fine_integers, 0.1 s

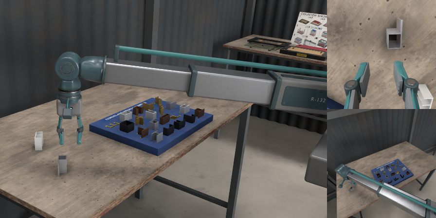R 779 538 940, 0 -1 -100, 72 69 0, 37. Base. Camera -8 1313 1465, 48 -80 -36, -84 -54 6
77938,53805,94005,12299,28866,-60,3700,0,0,0

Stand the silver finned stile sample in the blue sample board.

77903,53668,94105,12301,28869,-35,3700,8,3076,1
